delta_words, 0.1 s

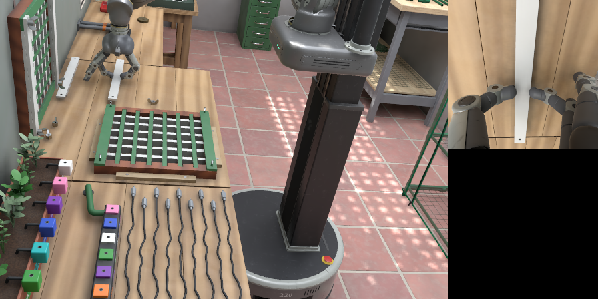R -299 797 1662, -3 100 -1, -99 -3 -10, 22, tips 0 -25 158, 30 104 172, 0 21 160, -30 105 172. Base. Camera 1600, 7 54 84, 99 -13 0

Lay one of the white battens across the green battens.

R right 2 up 5 near 3 cw 1 close 15t500503499i500497502m500495499r500498501 B500500500
